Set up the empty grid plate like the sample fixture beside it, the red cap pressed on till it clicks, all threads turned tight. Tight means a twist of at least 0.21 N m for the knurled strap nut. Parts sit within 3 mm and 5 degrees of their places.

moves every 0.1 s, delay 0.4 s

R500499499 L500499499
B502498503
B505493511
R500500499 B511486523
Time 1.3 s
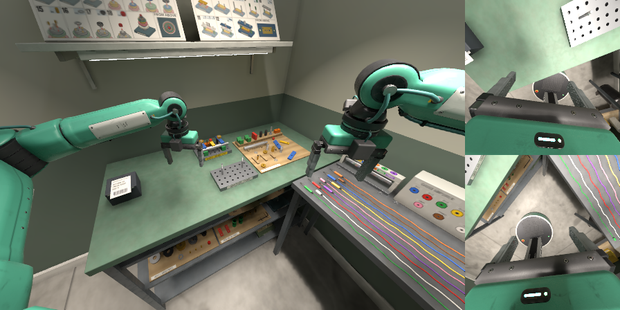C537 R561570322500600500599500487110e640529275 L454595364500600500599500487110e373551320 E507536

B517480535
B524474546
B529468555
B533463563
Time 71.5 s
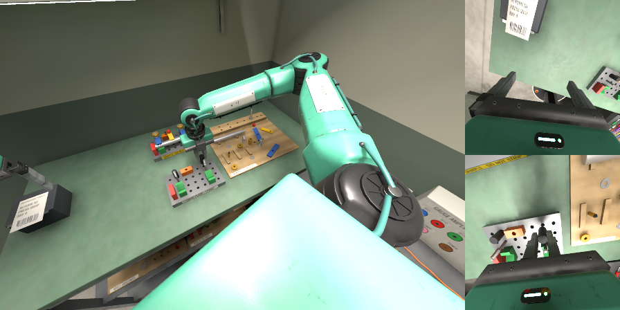C549 R466625356500600499589500547019e555548373 L370590293500600499577500564110e347547204 E460548

hold
hold
R501500499
hold
R501499500
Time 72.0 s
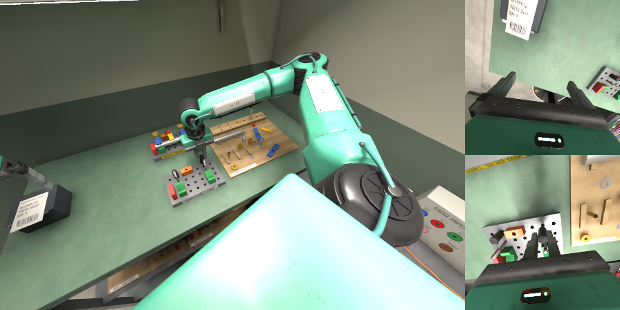C549 R466625357500600499589500546019e555548374 L370590293500600499577500564110e347547204 E460548

hold
hold
R501499499
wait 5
R501503499500499500500
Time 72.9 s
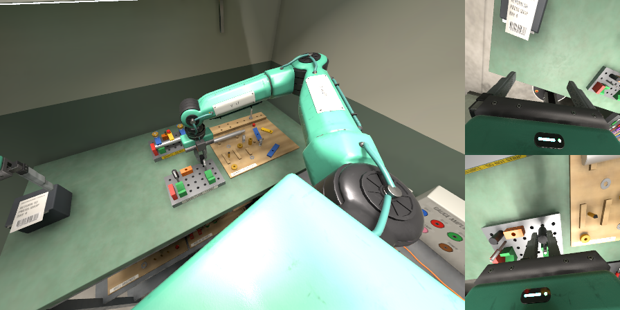C549 R466625357500600499589500547019e555548374 L370590293500600499577500564110e347547204 E460548

R501506499
R500507500
R500506500
R501507499
R501507499
R501507499
R501506499
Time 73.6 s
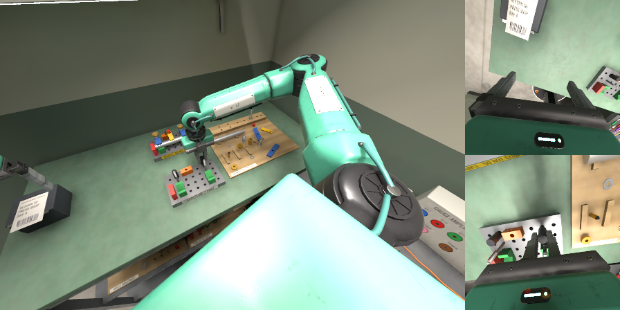C549 R466628357500600499588500547019e555550374 L370590293500600499577500564110e347547204 E460548

hold
R500500499
hold
hold
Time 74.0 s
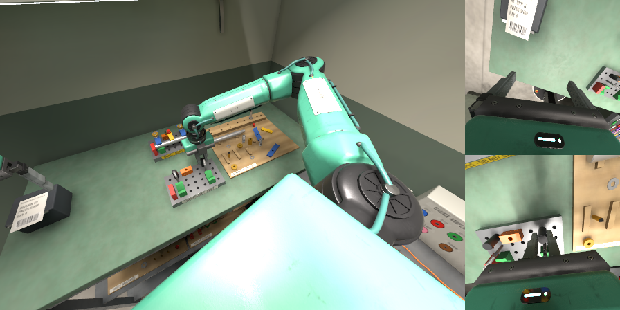C549 R466631357500600499588500547019e554551374 L370590293500600499577500564110e347547204 E460548

R501500499500499500513
Re497496500
hold
hold
R501498499
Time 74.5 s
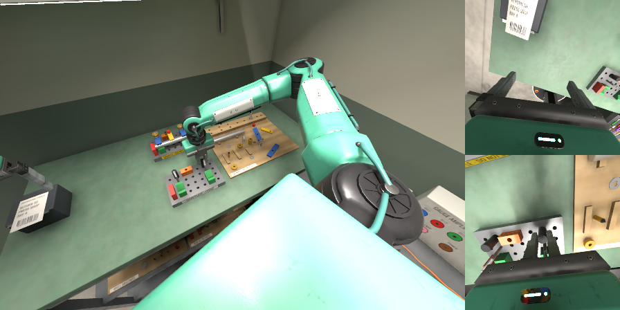C549 R466631357500600499588500548020e554551374 L370590293500600500577500564110e347547204 E460548

R501490499
R502480501
R506470508
R512466517500501501500
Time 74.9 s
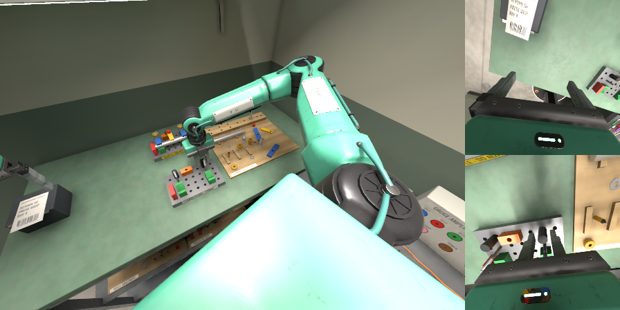C549 R466632357500600499588500548032e554550374 L370590293500600499577500564110e347547204 E460548

R520472529500503500500
R526481538500504500500
R530490543500504500500e528500494
R531495544500504500500e528499493
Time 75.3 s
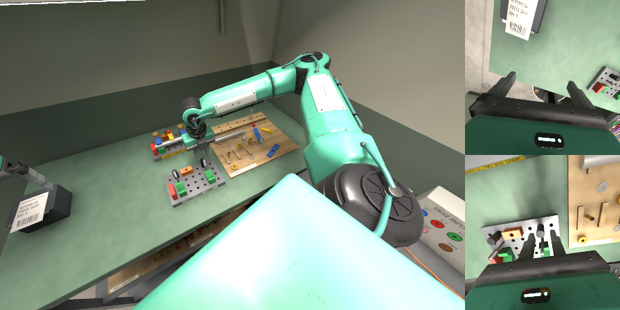C549 R468621360500600499588501548032e559546373 L370590293500600500577500564110e347547204 E460548

R531498544501504500500
R530499544501504499500
R530498544501504499500
R530499544500504500500
